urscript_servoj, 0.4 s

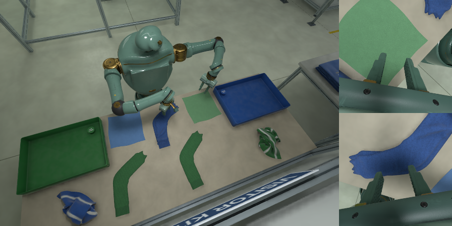R joints 100 8 -81 100 131 -122 98, 435 28 131, 0 0 -100, 59 -81 0, 48. L joints 108 96 -86 133 135 -96 6, 366 343 149, 13 -30 -94, -87 -50 4, 36. Torso joints 230. Base. Camera 910 -160 1094, -42 19 -89, 34 94 4
servoj([1.7500, 0.1434, -1.4194, 1.7461, 2.2855, -2.1344, 1.7059]) # right
rq_move(144) # right
servoj([1.8928, 1.6841, -1.5085, 2.3259, 2.3488, -1.6825, 0.1107]) # left
rq_move(172) # left
set_torso([0.230])
set_base([0.000, 0.000, 0.0000])

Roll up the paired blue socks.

servoj([1.7863, 0.0861, -1.4504, 1.7867, 2.2960, -2.0790, 1.9111]) # right
servoj([1.9035, 1.7618, -1.5295, 2.2100, 2.4762, -1.6898, -0.3178]) # left
